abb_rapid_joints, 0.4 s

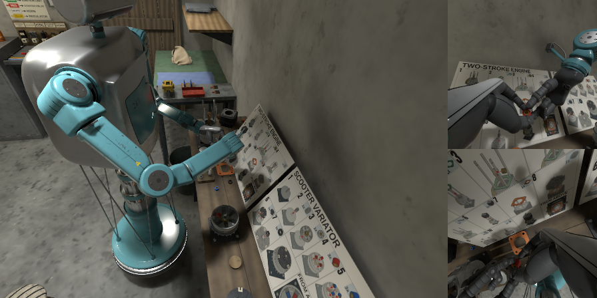R joints 46 17 -55 79 70 -76 94, 436 19 162, -44 81 -40, 44 -20 -88, 15, tips 15 25 125, 16 68 126, 6 44 75. L joints -6 17 -33 109 -31 -18 92, 426 37 161, 45 -71 -54, -88 -28 -38, 6, tips 16 -32 124, 16 -60 126, 7 -44 67. Torso joints 445. Base. Camera 445 -732 836, -1 75 -66, 100 6 6
T_ROB_R: MoveAbsJ [46.2,17.4,-54.6,78.7,70.1,-76.4,93.7], vmax, fine, tool0;
T_ROB_R: g_MoveTo 15.4;
T_ROB_R: Set_thumb [14.9,25.4,124.9];
T_ROB_R: Set_index [15.5,68.1,125.8];
T_ROB_R: Set_middle [6.4,43.5,74.5];
T_ROB_L: MoveAbsJ [-5.7,17.3,-32.9,108.6,-30.6,-18.0,91.9], vmax, fine, tool0;
T_ROB_L: g_MoveTo 5.6;
T_ROB_L: Set_thumb [16.4,-31.6,124.3];
T_ROB_L: Set_index [15.7,-60.4,125.5];
T_ROB_L: Set_middle [6.6,-44.1,66.7];
Set_torso [445.3];
Set_base [0.0,0.0,0.0];

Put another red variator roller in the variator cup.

T_ROB_R: MoveAbsJ [46.1,17.2,-54.7,78.8,69.9,-76.2,93.9], vmax, fine, tool0;
T_ROB_R: g_MoveTo 14.0;
T_ROB_R: Set_thumb [14.8,29.4,124.9];
T_ROB_R: Set_index [15.5,65.2,125.8];
T_ROB_R: Set_middle [6.3,43.5,74.6];
T_ROB_L: g_MoveTo 0.0;
T_ROB_L: Set_thumb [17.3,-37.5,122.6];
T_ROB_L: Set_index [16.5,-54.9,124.0];
T_ROB_L: Set_middle [6.6,-44.2,66.1];
Set_base [0.0,-0.2,0.0];
